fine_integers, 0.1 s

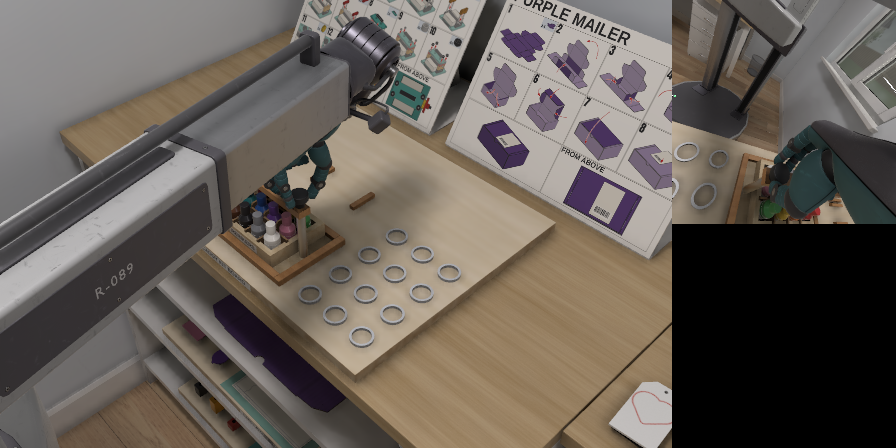R 531 373 147, 1 2 -100, -99 11 -1, 19, tips 15 30 121, 24 64 123, 6 64 122, -9 30 75, -17 31 67. Base. Camera 232 -449 868, 30 68 -67, 91 -42 -3
53125,37305,14703,-20821,23232,60,1895,1484,2981,12149,2440,6376,12286,596,6377,12238,-877,3048,7540,-1738,3117,6673,0,0,0

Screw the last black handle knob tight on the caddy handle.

53130,37290,14673,-17730,25626,44,395,1815,5710,10877,2150,4674,11768,557,5055,11608,-877,2950,7141,-1590,3070,6276,2,-17,1
